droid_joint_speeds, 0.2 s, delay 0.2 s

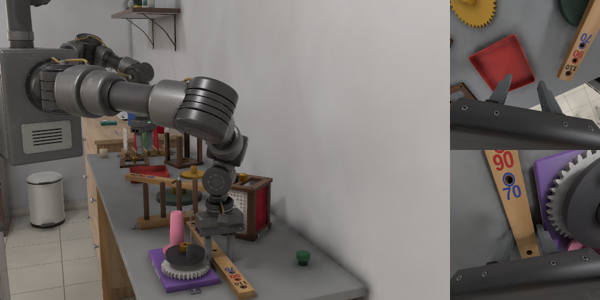R joints 89 72 -121 118 -61 -14 -120, 353 -461 13, 0 0 -100, -95 30 0, 44. L joints 105 32 -119 102 -67 8 96, 530 260 132, 0 0 -100, -88 -48 0, 50. Torso joints 766. Base. Camera -291 -1338 541, 59 78 -23, 80 -60 0

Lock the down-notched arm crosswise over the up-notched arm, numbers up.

[0.00, -0.01, 0.00, -0.01, 0.00, 0.00, 0.00, 0.96, 0.00, 0.00, 0.00, 0.00, 0.00, 0.00, 0.00, 0.54, 0.000, 0.000, 0.000, 0.00]
